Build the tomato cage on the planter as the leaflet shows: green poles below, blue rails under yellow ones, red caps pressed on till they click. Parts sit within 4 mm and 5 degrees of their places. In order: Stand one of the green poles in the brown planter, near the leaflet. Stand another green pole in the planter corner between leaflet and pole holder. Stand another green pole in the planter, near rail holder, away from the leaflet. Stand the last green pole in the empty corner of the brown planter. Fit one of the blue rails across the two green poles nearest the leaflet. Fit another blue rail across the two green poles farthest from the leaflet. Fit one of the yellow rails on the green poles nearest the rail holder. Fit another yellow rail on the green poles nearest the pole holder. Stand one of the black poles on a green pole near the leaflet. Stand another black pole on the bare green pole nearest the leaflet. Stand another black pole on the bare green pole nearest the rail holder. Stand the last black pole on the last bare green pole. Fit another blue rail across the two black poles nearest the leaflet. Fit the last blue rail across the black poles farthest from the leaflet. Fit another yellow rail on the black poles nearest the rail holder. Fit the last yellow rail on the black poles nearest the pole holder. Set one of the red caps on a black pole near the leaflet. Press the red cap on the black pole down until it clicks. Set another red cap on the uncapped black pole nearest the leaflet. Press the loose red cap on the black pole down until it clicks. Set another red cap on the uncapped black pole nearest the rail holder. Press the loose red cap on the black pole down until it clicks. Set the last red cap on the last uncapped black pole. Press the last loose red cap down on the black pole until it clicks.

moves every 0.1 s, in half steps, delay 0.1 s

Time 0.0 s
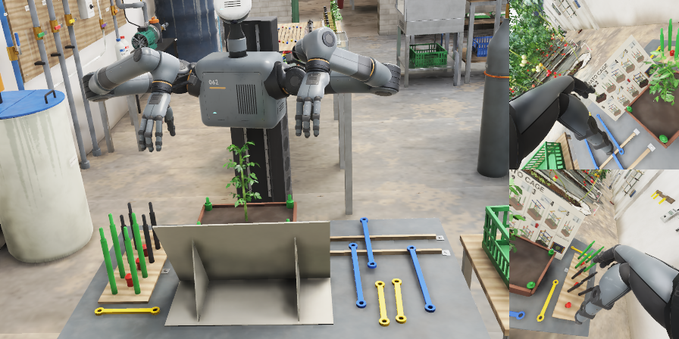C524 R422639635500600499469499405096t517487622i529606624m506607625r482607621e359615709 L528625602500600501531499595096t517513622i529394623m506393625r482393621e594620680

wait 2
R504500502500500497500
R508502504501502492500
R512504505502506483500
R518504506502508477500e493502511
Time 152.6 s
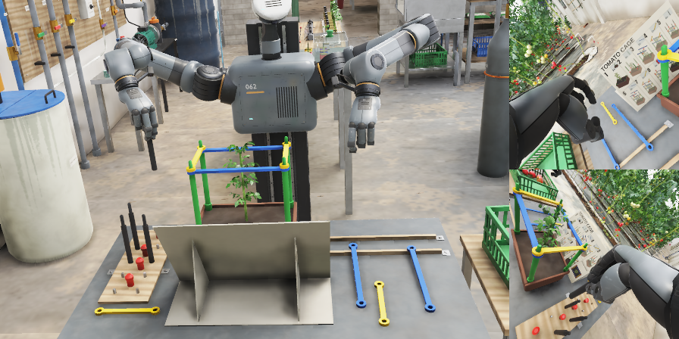C524 R418626617503600494551493414005t517534622i524556624m506557624r486543556e386593727 L558638584500600500525500597014t517475608i526432609m506456575r487459567e621586679

R589446473500510500500
R594454469500510500500
R597460470499510498500
R598464468499510498500
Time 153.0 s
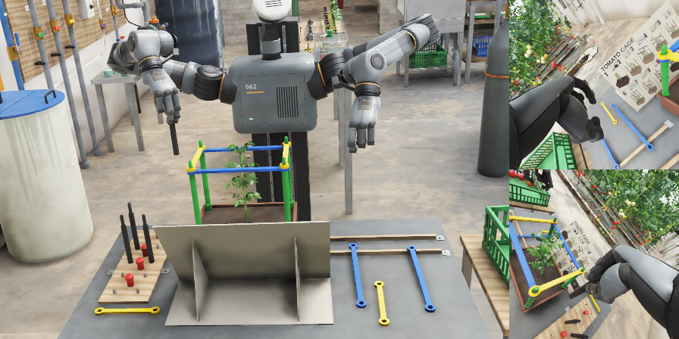C524 R438614611503600494545493411005t517534622i524556624m506557624r486543556e384594713 L558638584500600500525500597014t517475608i526432609m506456575r487459567e621586679

R600468467500510500500e515504392
R601470466500510500500e528494392
R603470464497510500500e537492394
R601472466497510500500e548490398
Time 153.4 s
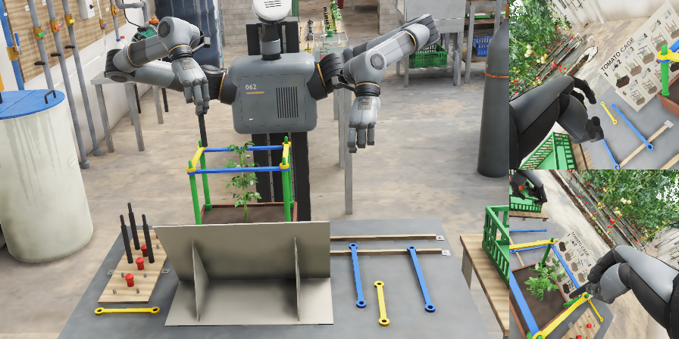C524 R460607604503600494538493408005t517534622i524556624m506557624r486543556e386595690 L558638584500600500525500597014t517475608i526432609m506456575r487459567e621586679

R600472467499510498500e559486405
R600472467499510498500e568480413
R600474467497510500500e576476422
R603476467498510501500e582474430
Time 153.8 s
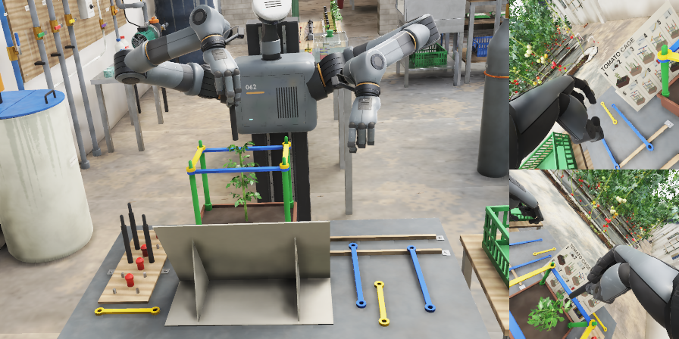C524 R482601596503600494530493405005t517534622i524556624m506557624r486543556e399592669 L558638584500600500525500597014t517475608i526432609m506456575r487459567e621586679

R601480466500510500500e587474439
R600486467499510498500e587478449
R585502471497508500500e575488462
R565518478497506500500e554496474
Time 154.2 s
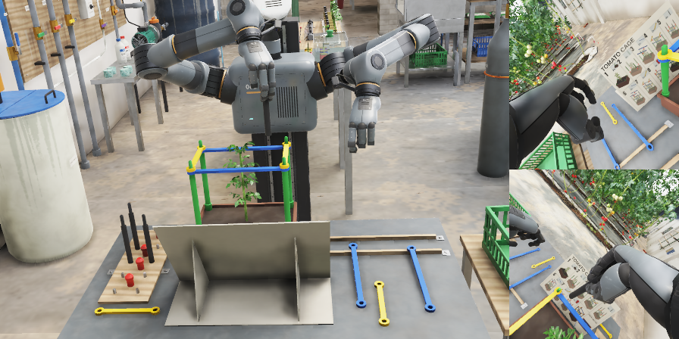C524 R504597589502600493523493403005t517534622i524556624m506557624r486543556e418586655 L558639584500600500525500597014t517475608i526432609m506456575r487459567e621586679

R535532489
R510538497
R497526500
hold
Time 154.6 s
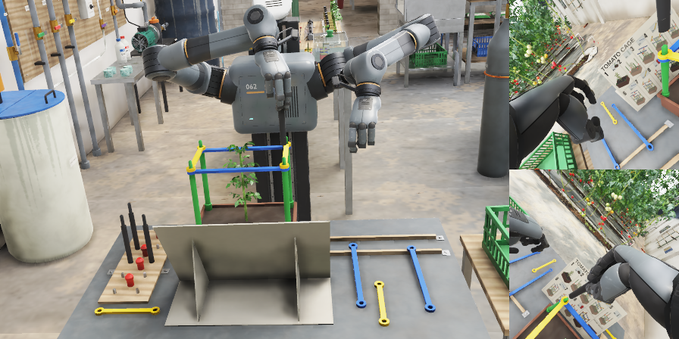C524 R510604586502600493521493403005t517534622i524556624m506557624r486543556e425587651 L558639584500600500525500597014t517475608i526432609m506456575r487459567e621586679

hold
hold
hold
hold
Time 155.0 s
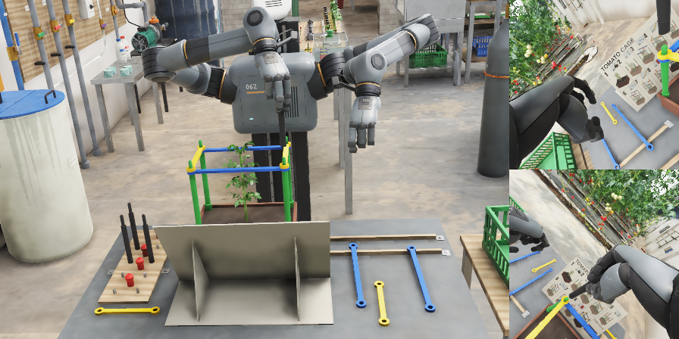C524 R510604587502600493521492403005t517534622i524556624m506557624r486543556e424588651 L558639584500600500525500597014t517475608i526432609m506456575r487459567e621586679

R498520501
R500536503498500501500
R501534502
R500522500
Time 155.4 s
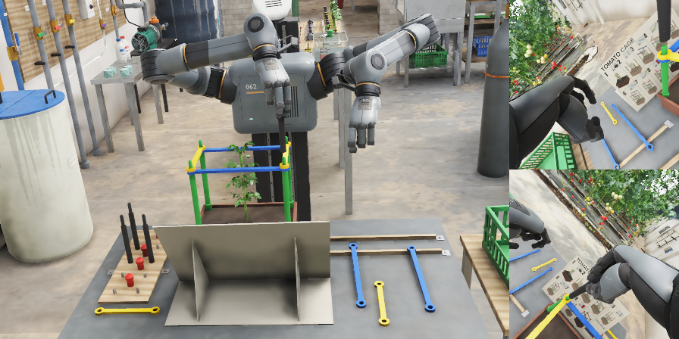C524 R510609587502600492521492403005t517534622i524556624m506557624r486543556e423589650 L558639584500600500525500597014t517475608i526432609m506456575r487459567e621586679

R500516500
R498516501
R498516501
R500518500
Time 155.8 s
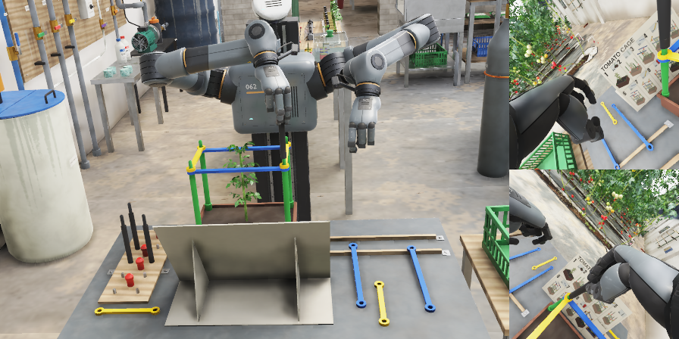C524 R510613587502600492521492403005t517534622i524556624m506557624r486543556e422591650 L558638584500600500525500597014t517475608i526432609m506456575r487459567e621586679

R500520500
R501522502
R500514500
hold
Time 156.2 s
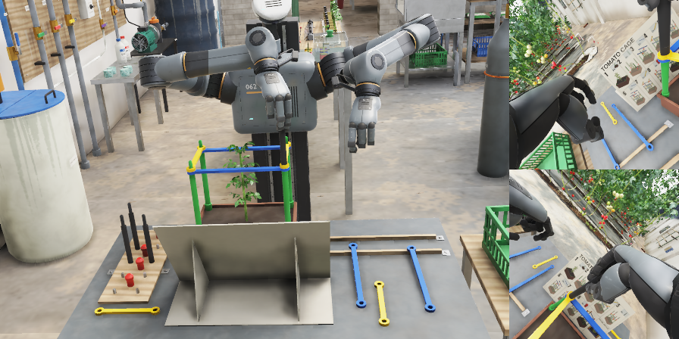C524 R510617587502600492521492403005t517535622i524556624m506557624r486543556e421593650 L558639584500600500525500597014t517475608i526432609m506456575r487459567e621586679

hold
R500504500500500500500
hold
Rt502521492i499489495m500489494
Rt501507498i500496499m500496498
Rt500499500i500501500m500501500
Rt500499500i500501500m500501500
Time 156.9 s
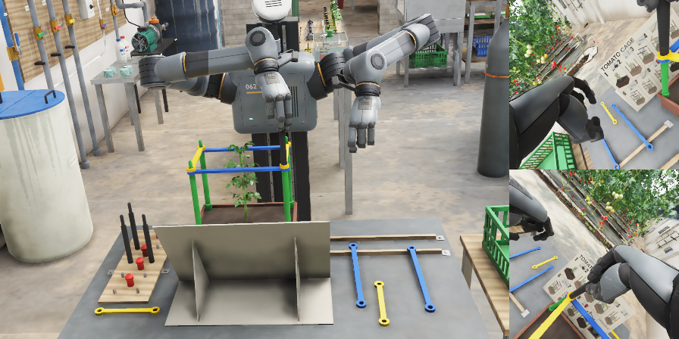C524 R510617587502600491521491403007t517534623i524557624m506558624r486543556e421593650 L558638584500600500525500597014t517475608i526432609m506456575r487459567e621586679

Rt500498500i500501500m500502500
Rt500498500i500502500m500502500
R500500500t500495500i501507500m500507500r500499502
Rt500490500i501512500m500511500r500499505
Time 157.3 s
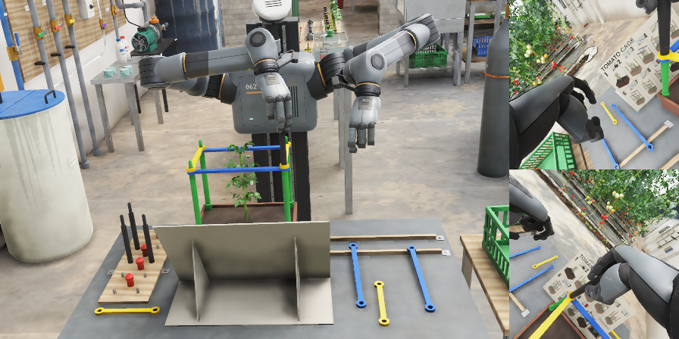C524 R510618587502600492521491403012t517531623i525559624m506560624r486543556e421593650 L558639584500600500525500597014t517475608i526432609m506456575r487459567e621586679

Rt500493500i501510500m500508500r500498506
Rt500497500r500498506
Ri500501500r500499505
Rt500500501r500500504
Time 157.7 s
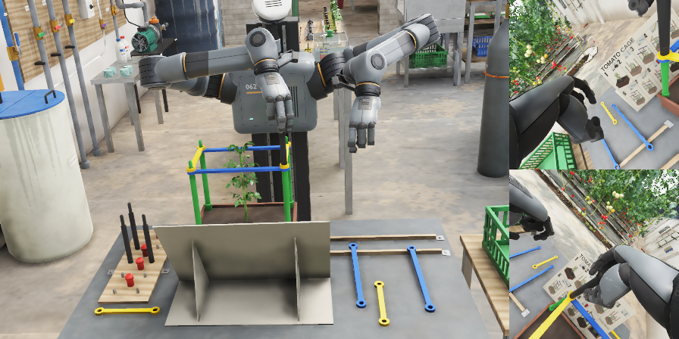C524 R510617587502600492521491403029t517524623i526570624m506569624r487540563e421593650 L558638584500600500525500597014t517475608i526432609m506456575r487459567e621586679

hold
hold
R500494500
R500474500
R500450500e509474508
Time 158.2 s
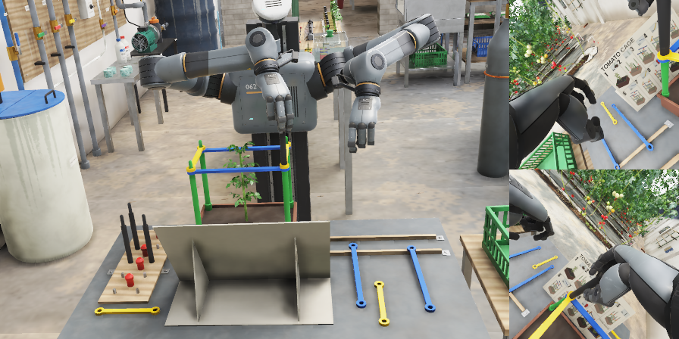C524 R510617587502600492521491403029t517524624i526569624m506569624r487540566e421593650 L558638584500600500525500597014t517475608i526432609m506456575r487459567e621586679

R498426501
R491412505
R460434517500502500500
R422464531501504502500
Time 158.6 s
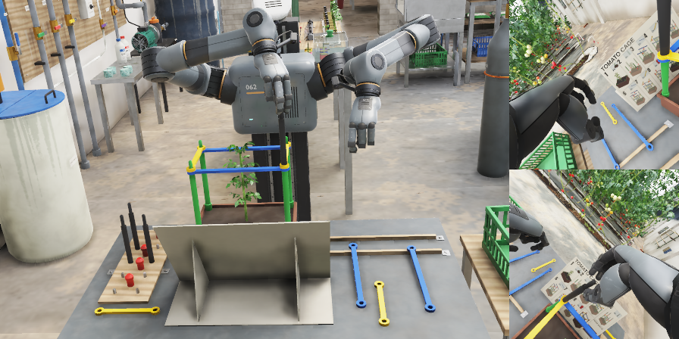C524 R509603587502600492521492403029t517524624i526569624m506569624r487540566e424587651 L558639584500600500525500597014t517475608i526432609m506456575r487459567e621586679

R400488539503504500500
R395500542503504500500e418508555
R398508543504504502500e420508563
R401512543504504502500
